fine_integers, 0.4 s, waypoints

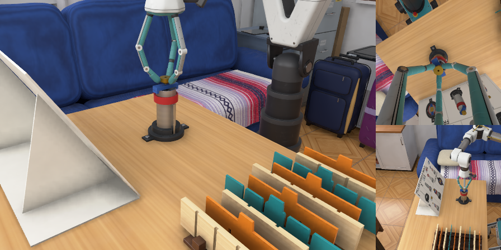R 489 -27 148, -1 0 -100, 87 50 -1, 23, tips 0 -17 199, 16 8 199, -15 11 199. Camera 946 563 391, -60 -67 -44, -75 66 2
48898,-2699,14756,-15737,-27134,54,2303,0,-1719,19922,1580,755,19911,-1535,1128,19902

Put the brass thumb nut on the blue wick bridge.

48920,-2744,14676,-26774,-16304,121,812,0,-603,19516,-134,91,19310,-93,-65,19303
